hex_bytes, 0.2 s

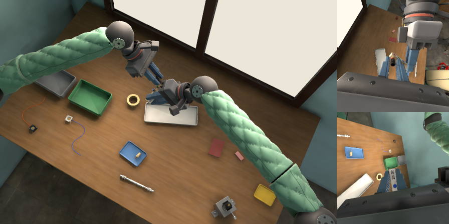R -9 1143 506, -78 62 11, -57 -77 30, 17. L 9 1106 567, 57 76 -31, -42 -5 -91, 18. Camera 1471, 4 93 37, 100 -4 0

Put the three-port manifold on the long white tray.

800801801800800800FFF8017F780380A80E75ED70
